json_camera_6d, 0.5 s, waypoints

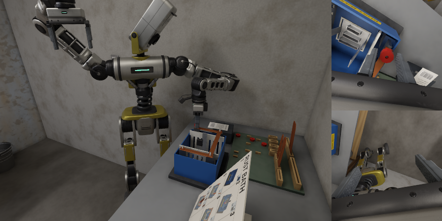R -345 -242 672, 2 92 39, -99 8 -14, 110. L 161 68 922, 2 92 39, 16 -39 91, 37. Base. Camera 601, -2 -92 -39
{"right": {"position": [-0.345, -0.242, 0.672], "rotation": [0.162, 0.386, -0.908, -0.987, 0.081, -0.141], "gripper": 0.110}, "left": {"position": [0.161, 0.068, 0.922], "rotation": [-0.988, -0.046, 0.151, 0.157, -0.391, 0.907], "gripper": 0.037}, "base": [0.000, 0.000, 0.000]}

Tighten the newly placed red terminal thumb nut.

{"right": {"position": [-0.345, -0.242, 0.672], "rotation": [0.162, 0.385, -0.908, -0.987, 0.081, -0.141], "gripper": 0.110}, "left": {"position": [0.161, 0.068, 0.922], "rotation": [-0.939, 0.150, -0.309, -0.343, -0.362, 0.867], "gripper": 0.000}, "base": [0.000, 0.000, 0.000]}
